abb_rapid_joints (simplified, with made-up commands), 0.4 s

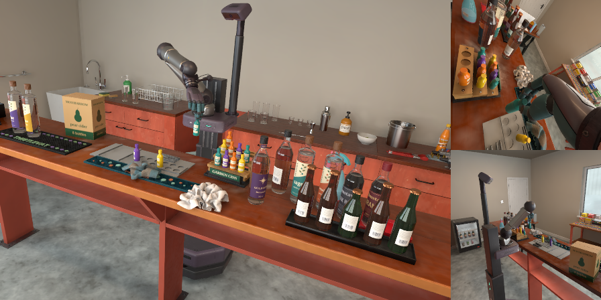R joints 50 43 93 103 -47 46 5, 503 179 276, 0 0 -100, 69 73 0, 9, tips 14 34 124, 24 58 126, 6 58 125, -10 43 57, -22 41 52. Torso joints 857. Base. Camera 1826 819 674, -88 -32 -35, -37 92 9
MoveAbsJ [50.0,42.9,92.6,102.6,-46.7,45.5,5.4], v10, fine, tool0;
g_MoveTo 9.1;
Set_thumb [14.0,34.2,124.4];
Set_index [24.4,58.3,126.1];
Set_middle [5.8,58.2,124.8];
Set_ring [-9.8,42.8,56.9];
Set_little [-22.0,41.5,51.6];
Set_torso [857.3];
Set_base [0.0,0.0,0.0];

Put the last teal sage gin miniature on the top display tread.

MoveAbsJ [35.2,32.8,93.0,99.4,-43.7,47.6,17.5], v400, fine, tool0;
g_MoveTo 0.0;
Set_thumb [15.4,42.4,122.3];
Set_index [23.2,52.6,124.3];
Set_middle [5.7,55.4,123.5];
Set_ring [-9.9,42.1,57.5];
Set_little [-21.6,41.3,52.1];
Set_base [0.0,0.1,0.0];
